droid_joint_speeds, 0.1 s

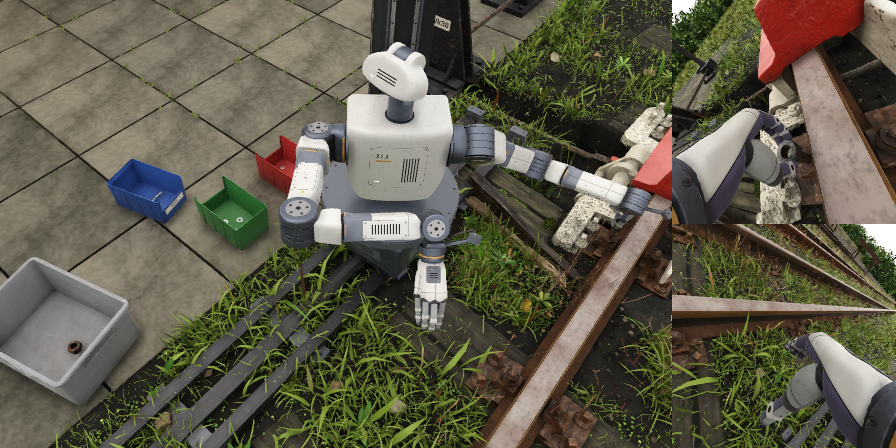R joints 98 9 -90 101 -119 91 -88, 515 79 374, 0 0 -100, 100 0 0, 96, tips 15 -12 123, 21 106 124, 4 106 125, -13 107 122, -28 104 102. L joints -35 42 64 79 13 -104 97, 38 784 150, 0 0 -100, 91 -42 0, 31, tips 16 -24 124, 25 -69 125, 7 -70 126, -10 -43 56, -22 -41 51. Torso joints 19. Base. Camera 1224 -141 1560, -63 -2 -77, -2 100 -1

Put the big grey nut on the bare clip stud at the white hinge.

[0.00, 0.00, 0.00, -0.01, 0.00, 0.00, 0.00, 0.00, 0.000, 0.000, 0.000, 0.000, 0.000, 0.000, 0.000, 0.000, 0.000, 0.000, 0.000, 0.000, 0.000, 0.000, 0.000, 0.04, -0.02, -0.09, -0.10, -0.01, 0.11, 0.05, 0.83, 0.000, 0.000, 0.000, 0.000, 0.000, 0.000, 0.000, 0.000, 0.000, 0.000, 0.000, 0.000, 0.000, 0.000, 0.000, -0.003, 0.000, 0.000, 0.00]
